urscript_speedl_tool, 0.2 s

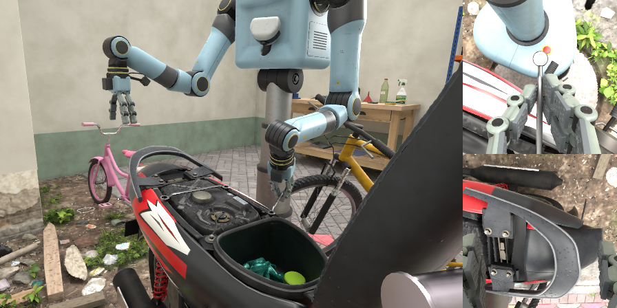R -358 131 1001, 0 100 0, -69 0 73, 104. L 161 326 885, 12 87 48, 90 10 -42, 6. Camera 1057, 1 22 97, 100 -3 0

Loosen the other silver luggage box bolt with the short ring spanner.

speedl(in_tool([0.000, 0.000, 0.000, 0.00, 0.00, 0.00]), a=5) # right
rq_move(0) # right
speedl(in_tool([-0.013, 0.009, 0.019, -0.05, -0.21, 0.07]), a=5) # left
rq_move(255) # left
